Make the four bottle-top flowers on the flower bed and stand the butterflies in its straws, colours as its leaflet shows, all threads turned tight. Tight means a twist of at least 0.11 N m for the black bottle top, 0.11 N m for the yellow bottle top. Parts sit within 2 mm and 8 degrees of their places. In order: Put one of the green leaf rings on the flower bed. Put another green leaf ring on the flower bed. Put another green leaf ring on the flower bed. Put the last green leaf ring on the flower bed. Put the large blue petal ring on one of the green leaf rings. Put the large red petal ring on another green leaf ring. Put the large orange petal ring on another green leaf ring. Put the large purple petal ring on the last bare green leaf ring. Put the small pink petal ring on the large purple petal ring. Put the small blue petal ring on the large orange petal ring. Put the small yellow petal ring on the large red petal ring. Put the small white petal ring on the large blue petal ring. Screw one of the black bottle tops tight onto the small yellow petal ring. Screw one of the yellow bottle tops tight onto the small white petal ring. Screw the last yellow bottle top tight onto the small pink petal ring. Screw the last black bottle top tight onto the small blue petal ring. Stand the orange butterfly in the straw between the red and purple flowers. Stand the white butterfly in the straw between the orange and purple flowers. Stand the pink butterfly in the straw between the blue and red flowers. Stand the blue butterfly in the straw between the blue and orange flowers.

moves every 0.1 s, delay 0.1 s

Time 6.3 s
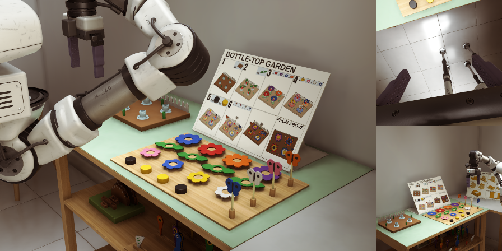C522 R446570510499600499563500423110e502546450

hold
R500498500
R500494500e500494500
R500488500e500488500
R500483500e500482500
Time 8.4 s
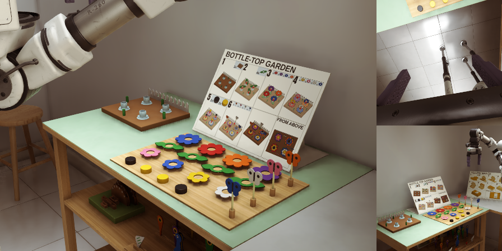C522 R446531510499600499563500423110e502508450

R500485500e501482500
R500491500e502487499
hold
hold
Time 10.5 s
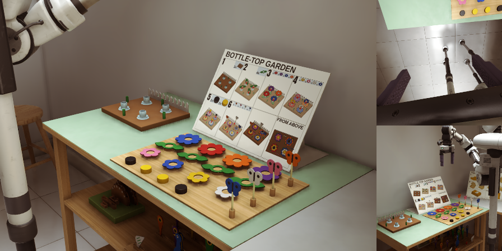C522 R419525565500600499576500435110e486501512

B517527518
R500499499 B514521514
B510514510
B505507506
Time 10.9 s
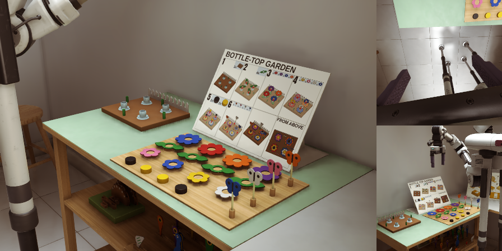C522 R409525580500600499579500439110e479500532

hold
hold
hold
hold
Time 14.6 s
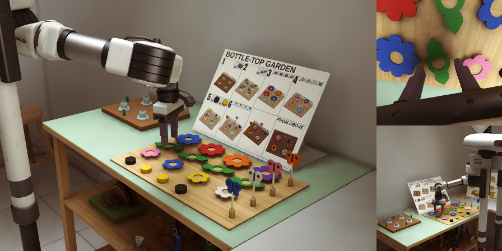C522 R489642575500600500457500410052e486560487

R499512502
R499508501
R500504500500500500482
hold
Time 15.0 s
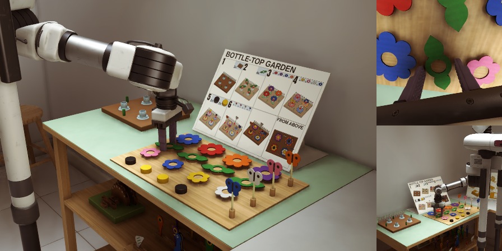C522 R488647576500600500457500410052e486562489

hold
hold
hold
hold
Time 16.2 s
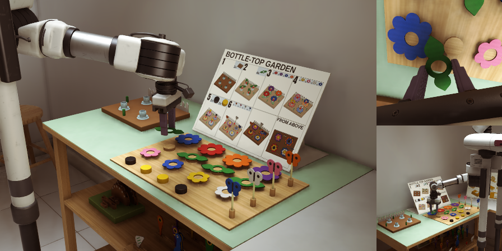C522 R487638587500600500462500408042e489559497

R496489560500491500500e505500557
R496488561501491500500
R495489561501491499500
R496488561501491499500
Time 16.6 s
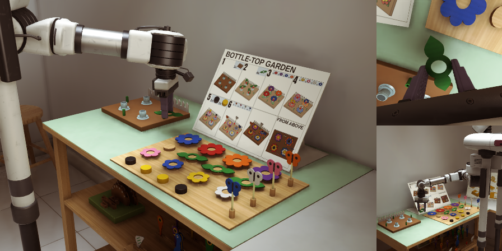C522 R485633613500600500474500403042e491559521

R496488561501492499500
R496489559501492500500
R497491555501492500500
R498499543500494499500
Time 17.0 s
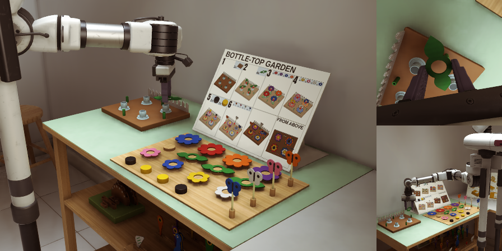C522 R483629639499600500487500401042e487557547

R499508531500495499500
R500513517
R501513506
R501508501
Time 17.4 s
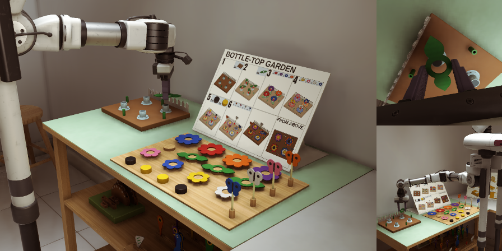C522 R483632650500600499493499400042e480558561

hold
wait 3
R500500499
hold
hold
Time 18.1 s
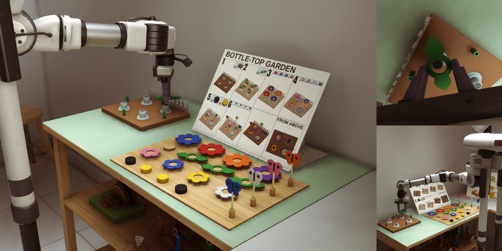C522 R483634650500600500493500400042e480559562

hold
R497505502
R494509504
R494512504501500500500
R497512503
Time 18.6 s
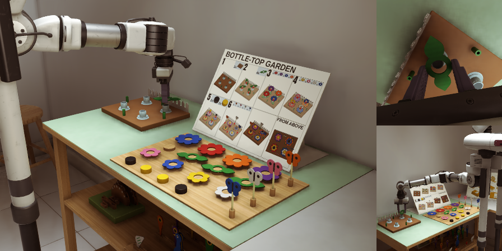C522 R481635651500600500493500400042e479560562

R499508501
hold
hold
hold
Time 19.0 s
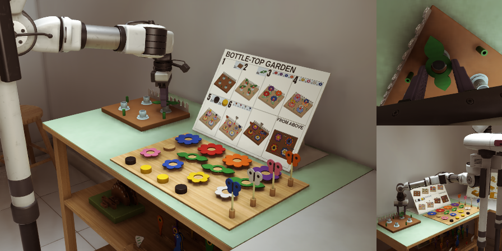C522 R481639652500600501493501400042e478562563

R500501500
R500502500
R500504501
R500504501
R499504500
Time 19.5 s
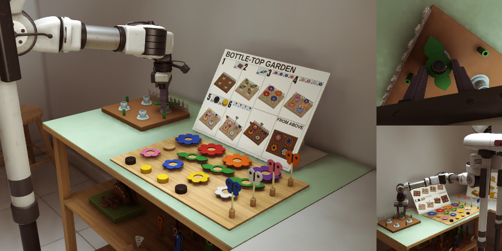C522 R481640652500600500493500400042e478562563

R499503500500499500500
R500503500
R500504500
R500505500
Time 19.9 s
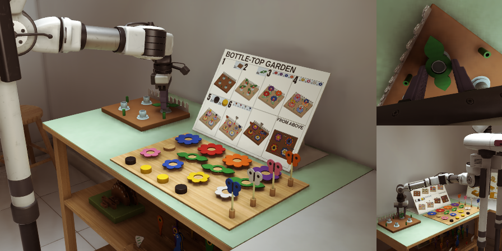C522 R480642652500600500493500400042e478563563

R500505500
R500504500
R500504500
R500505500
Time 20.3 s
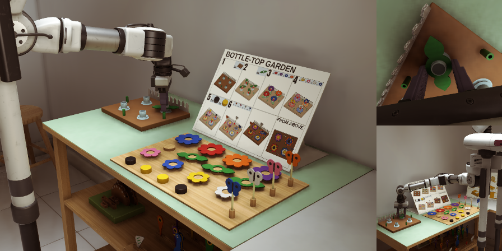C522 R480644652500600501493501400042e478564564

R500505500
R500503500
hold
R500501500
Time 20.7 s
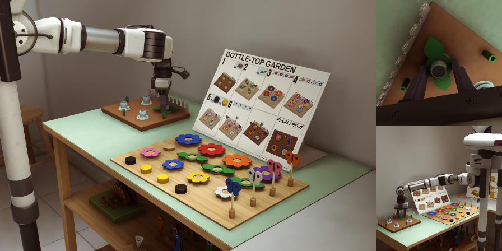C522 R480645652500600500493500400042e477565564

hold
hold
R500500500500500500510
R500500500500500500508
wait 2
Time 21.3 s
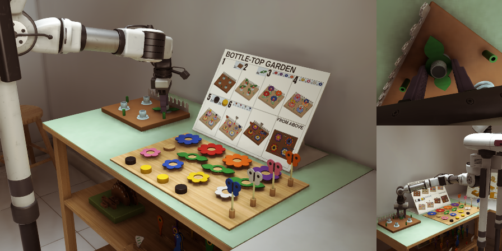C522 R480645652500600500493500400042e477565564

hold
hold
R500496500
R500489499
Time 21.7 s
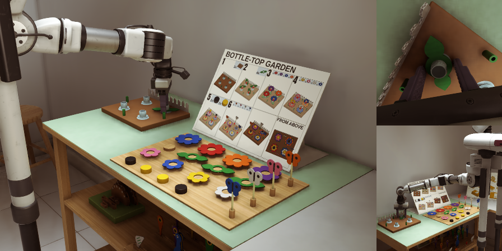C522 R480645652500600500493500400050e477565564

R502481494500501500500
R504475485499502500500
R508478470500504500500
R512489453500505500500e523496452
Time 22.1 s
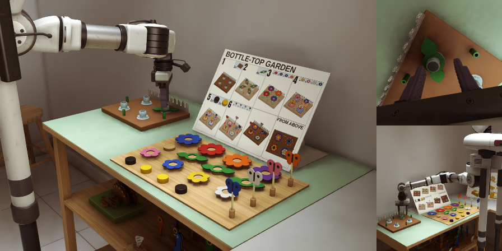C522 R481637647500600500491500400050e480561560

R516497441500506501500
R517499437499507501500
R517499435499507500500
R516500434499507500500
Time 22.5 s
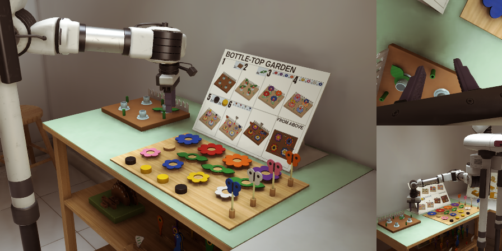C522 R488634622500600500482500402050e489559537

R517500435499508501500
R517500435499508501500e498500436
R517500434499507501500e494497438
R516500435500507500500e489495438
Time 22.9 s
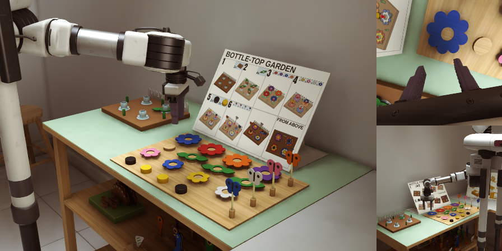C522 R496634594500600500471500404050e491557509

R516500435500507500500e485496441
R516500436499507501500
R515503443499506501500
R512508455499505500500
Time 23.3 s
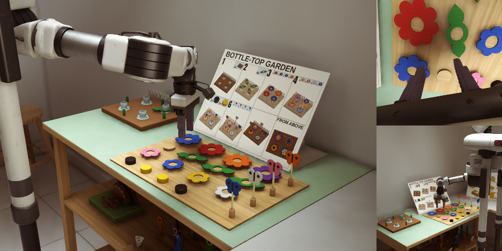C522 R503634567500600500461500408050e485555483

R508514470499504500500
R504516486
R501513496
R500507499
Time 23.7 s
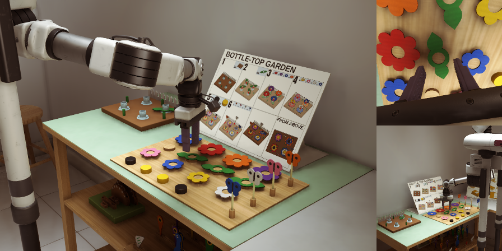C522 R505639556500600500457500410050e480556473

hold
hold
R501507500
R501514500
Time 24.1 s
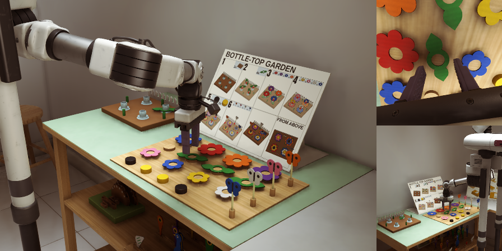C522 R506641556500600500457500410050e480557473

R500516500
R500514501
R500509501
R500504500500500500483
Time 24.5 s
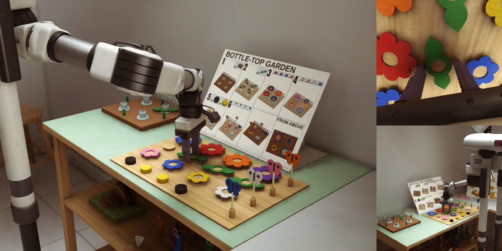C522 R506647556500600500457500410050e480560474

hold
hold
hold
hold
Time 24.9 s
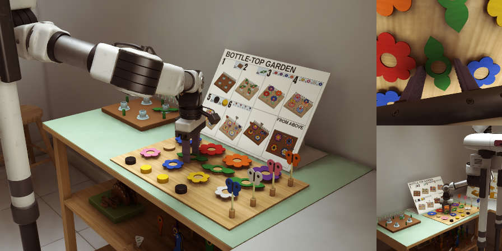C522 R506647556500600500457500410044e480560474

hold
R500499500
R500493500
R499487502500501500500
R495482509500504499500e502495502
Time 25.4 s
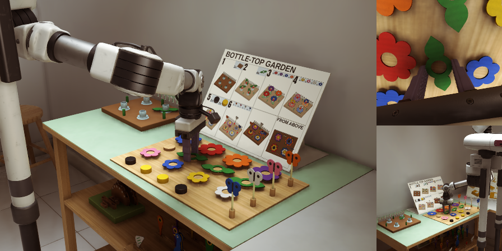C522 R506646556500600500457500410042e480560474

R490481519500508500500
R482486533500514500500
R476492545501519500500
R472495552501522500500
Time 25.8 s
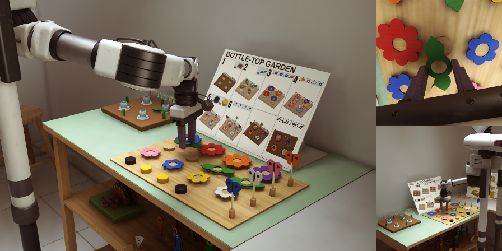C522 R501639564500600500446500416042e483558479

R471495554501523500500e513513544
R470494555501523500500
R470494555501524500500
R470494555501524500500
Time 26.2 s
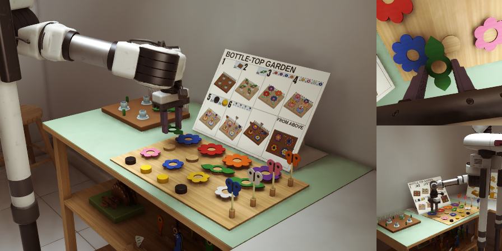C522 R489636587500600500421500438042e489563498

R470494555501524500500
R470494555501524499500
R470494555501523499500e495508555
R471494554501523500500
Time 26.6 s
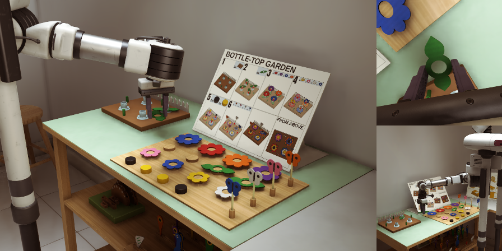C522 R476634611500600500404500470042e490565522

R473496550501522500500
R478503540501517500500
R484510528501512500500
R492514515501507500500
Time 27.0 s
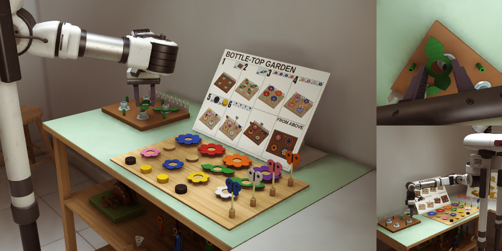C522 R464633632500600500400500501042e485568544

R498514506
R500509501
R500503500500500500500
hold
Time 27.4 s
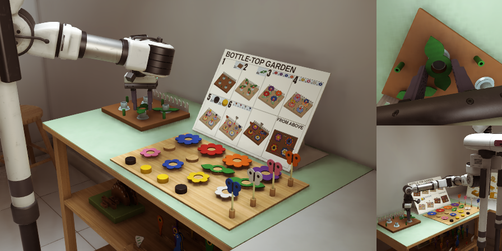C522 R462638636500600500400500507042e483571548

hold
R500501500
R500502500
R500503500
R500504500
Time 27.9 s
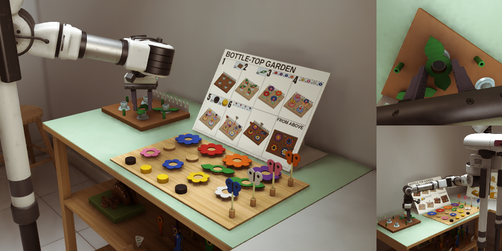C522 R462639636500600500400500507042e483571548

R500504500
R500503500
R500503500
R500504500
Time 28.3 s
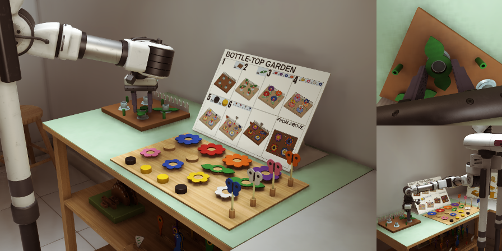C522 R462640636500600500400500507042e483571548

R500505500
R500505500
R500505500
R500504500
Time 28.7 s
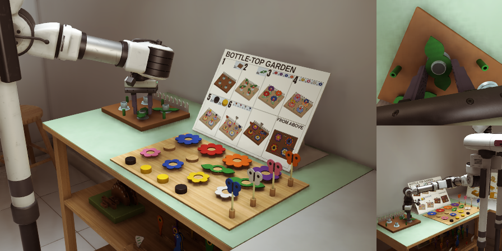C522 R462642636500600500400500507042e483572548

R500504500
R500505500
R500504500
hold
